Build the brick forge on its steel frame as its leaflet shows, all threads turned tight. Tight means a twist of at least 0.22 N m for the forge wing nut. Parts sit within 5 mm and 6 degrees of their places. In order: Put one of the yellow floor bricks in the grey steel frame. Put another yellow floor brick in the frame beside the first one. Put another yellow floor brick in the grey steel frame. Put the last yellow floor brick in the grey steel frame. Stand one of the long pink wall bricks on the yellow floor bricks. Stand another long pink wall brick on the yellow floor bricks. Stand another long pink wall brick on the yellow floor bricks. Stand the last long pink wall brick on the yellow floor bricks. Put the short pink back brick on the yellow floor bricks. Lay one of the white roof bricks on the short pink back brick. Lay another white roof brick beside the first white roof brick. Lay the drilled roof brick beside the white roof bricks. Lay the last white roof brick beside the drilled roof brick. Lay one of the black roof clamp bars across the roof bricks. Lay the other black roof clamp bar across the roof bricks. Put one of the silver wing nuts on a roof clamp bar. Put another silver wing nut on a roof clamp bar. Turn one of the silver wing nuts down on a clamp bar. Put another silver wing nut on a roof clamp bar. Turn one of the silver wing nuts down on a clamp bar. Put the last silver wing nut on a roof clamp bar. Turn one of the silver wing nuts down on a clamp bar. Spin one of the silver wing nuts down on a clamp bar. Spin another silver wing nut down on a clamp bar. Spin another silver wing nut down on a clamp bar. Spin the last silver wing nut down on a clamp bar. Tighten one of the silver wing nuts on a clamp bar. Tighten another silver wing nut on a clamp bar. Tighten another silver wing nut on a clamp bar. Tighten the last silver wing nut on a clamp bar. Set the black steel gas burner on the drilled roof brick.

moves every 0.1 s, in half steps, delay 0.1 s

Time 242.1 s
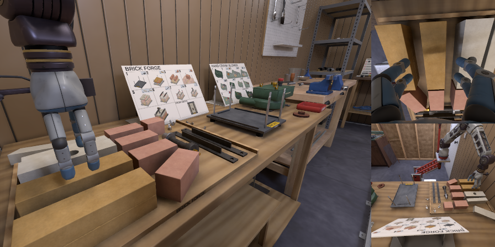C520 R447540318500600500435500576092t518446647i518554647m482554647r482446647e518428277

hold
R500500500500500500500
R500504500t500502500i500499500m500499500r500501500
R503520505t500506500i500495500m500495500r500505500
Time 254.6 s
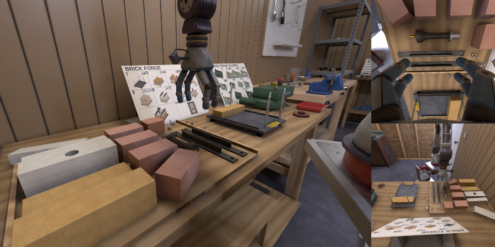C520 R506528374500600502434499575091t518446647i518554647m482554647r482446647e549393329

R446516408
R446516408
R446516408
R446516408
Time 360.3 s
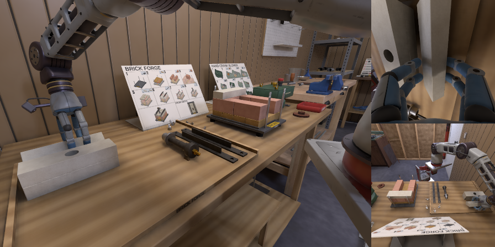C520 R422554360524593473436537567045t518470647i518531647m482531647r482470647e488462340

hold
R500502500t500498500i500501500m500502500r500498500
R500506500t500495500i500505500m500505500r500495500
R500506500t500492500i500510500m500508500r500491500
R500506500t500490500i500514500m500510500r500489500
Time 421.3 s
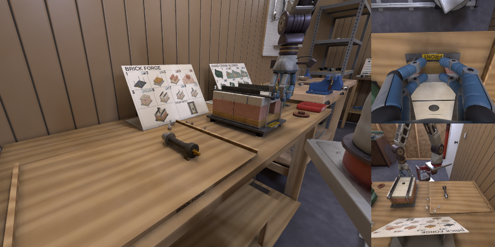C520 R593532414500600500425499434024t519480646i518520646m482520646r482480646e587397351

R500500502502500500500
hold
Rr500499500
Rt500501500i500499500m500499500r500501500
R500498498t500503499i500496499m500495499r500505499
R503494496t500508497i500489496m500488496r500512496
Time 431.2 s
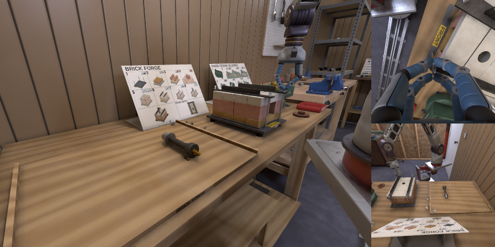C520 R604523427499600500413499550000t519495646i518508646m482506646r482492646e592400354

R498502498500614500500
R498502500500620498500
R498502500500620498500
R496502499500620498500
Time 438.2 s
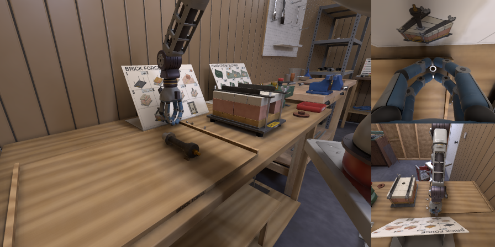C520 R486560429501600501575499566001t518491647i518508647m482508647r482492647e527434370

Rt500526486i500465478m500467478r500532478
Rt500527483i500462473m500464474r500536474
Rm500465475r500535475
R502494502r500534476
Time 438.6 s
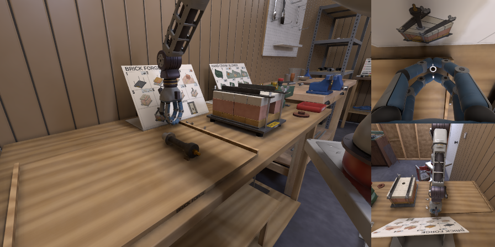C520 R486560429501600501575499566000t518493646i518506646m482507646r482493646e527434370

R507474505500494500500
R516452511500488500500
R537438522500474500500
R557434536500458500500
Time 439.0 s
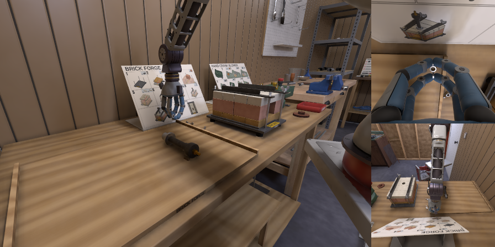C520 R490551432500600501568499574000t518493646i518506646m482507646r482493646e532429369

R570434542498450500500
R572438544498448500500
R572438546500448500500
R572440546500446498500
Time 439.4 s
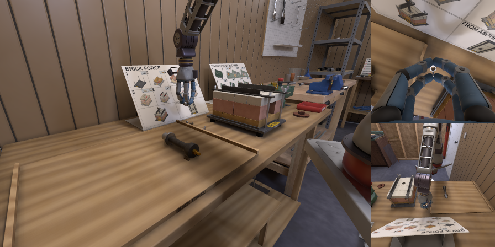C520 R506537441500600501535499594000t518493646i518507646m482504644r482496644e543422370

R574440546498446498500
R574440546498446498500
R574440546500446500500
R576446547500446500500
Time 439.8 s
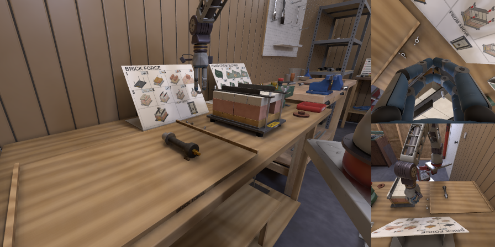C520 R522524451500600501494499600000t518493646i518506646m482504644r482495644e552418371

R581462550500442500500
R586482555500438500500
R588494557498436498500
R588498557498436498500
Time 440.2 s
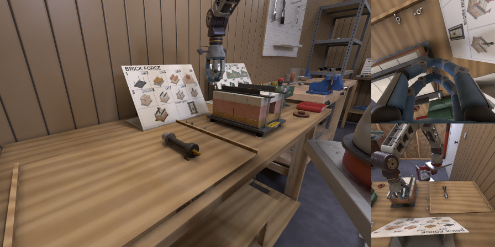C520 R540519463500600500451500587000t518494645i518506646m482504644r482495644e562421376

R588500557500436500500
R585500552500438500500
R568500543500450500500
R548500530500464500500
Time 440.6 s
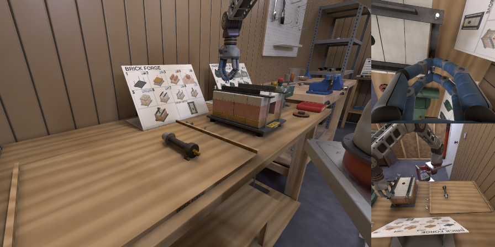C520 R558518474500600500418500558000t518493646i518506646m482504644r482495644e570428383

R524500516500482500500
hold
R500500500
hold
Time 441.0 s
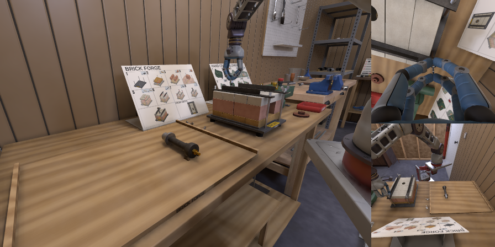C520 R561518476500600500414500551000t518493646i518506646m482504644r482495644e572430385

R500500500502500498500
R498496500511500494500
R499494496522500491500
R499494494528500488500
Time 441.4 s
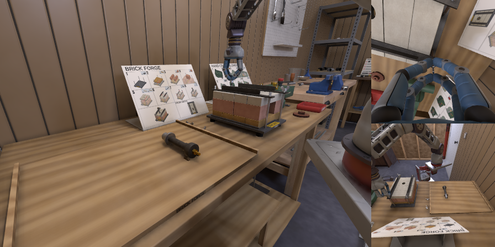C520 R561518476503600508414499551000t518493646i518506646m482504644r482495644e570425381

R501498496529500486500
R498500498527500486500
R498500498524500490500
R500500498513500494500
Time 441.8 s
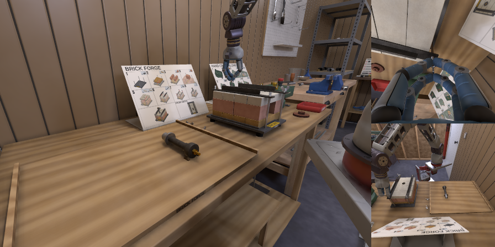C520 R561518476512595528414497550000t518493646i518506646m482504644r482495644e568416374

R500500498505500497500
hold
R500498500t500525485m500468478
hold
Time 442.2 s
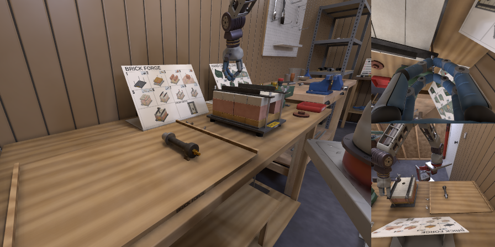C520 R561518476514595530414497550000t518493646i518506646m482504644r482495644e568416373

R500502500
R498506500500498502500
R498508500500496502500
R500506498500492500500
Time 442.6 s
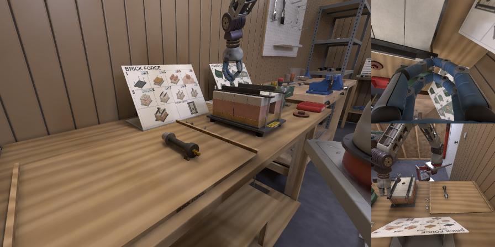C520 R561519476513595530413496549000t518493646i518506646m482505645r482495644e568416373

R500506498500488500500
R502506500500484500500
R502508500500482500500
R500508500500482500500
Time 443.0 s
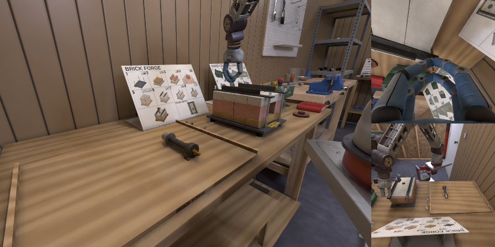C520 R561520476509595531408496539000t518493646i518506646m482505645r482495644e569416373

R500508500500482500500
R502508500500486500500
R500506500500492500500
R500502500
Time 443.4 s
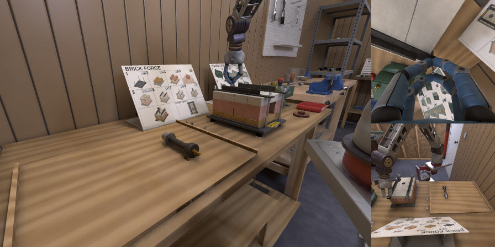C520 R561521476506595532404497529000t518493646i518506646m482505645r482495644e570416373

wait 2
Rt500513494i500479489m500482491r500518491
Rt500501500i500499500m500499500r500501500
Rt500499500i500501500m500500499r500499500
Rm500500499
Rt500500499i500500499m500500499r500500499
Rt500499499r500500499
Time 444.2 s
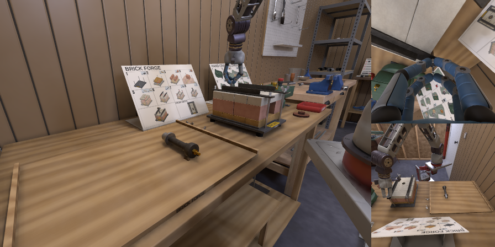C520 R561521476506595532404497529002t518491646i518509647m482507645r482493645e570416373

Rt500495500i500504500m500504500r500496500
Rt500491500i500510500m500508501r500492501
Rt500493500m500508501
Rt500497500i500505500m500506501r500494501
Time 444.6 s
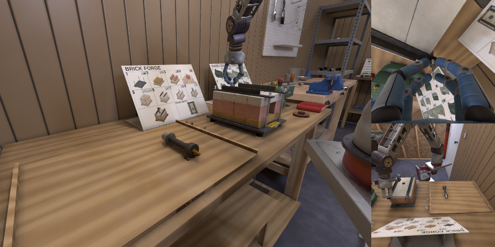C520 R561522476506595532404497529017t518483646i518516647m482513646r482487646e570416373

Rt500500501i500501500
hold
R500498500498500500500
R500498502494500501500
R500496502483498503500
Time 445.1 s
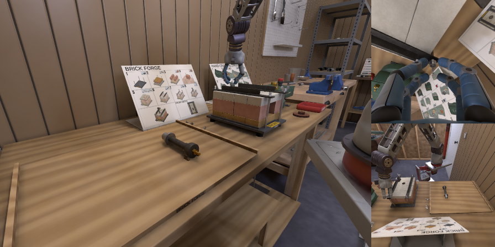C520 R561521476506595530404497529018t518483647i518518647m482516646r482484646e570416374

R502494502471498505500
R501494504466498507500
R499494506465498506500
R499494504473498506500
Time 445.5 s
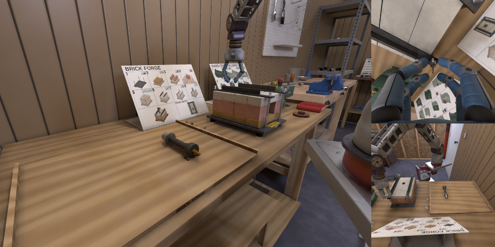C520 R561520476502599510404499528018t518483647i518517647m482516646r482484646e571426382

R500498500487498504500
hold
hold
hold
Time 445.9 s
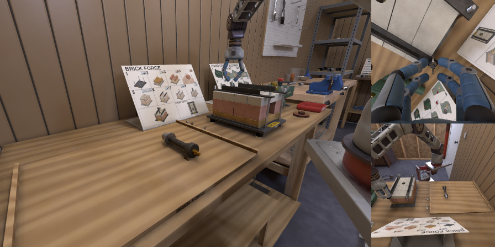C520 R561520475500600501404499527018t518483647i518517647m482516646r482484646e571429384

R500518502t500504500i500496500m500498501r500502501
R500532502t500506500i500495500m500496501r500504501
R500524500498494500500t500506500i500495500m500495500r500505500
R500506500500488502500t500506500i500495500m500494500r500506500
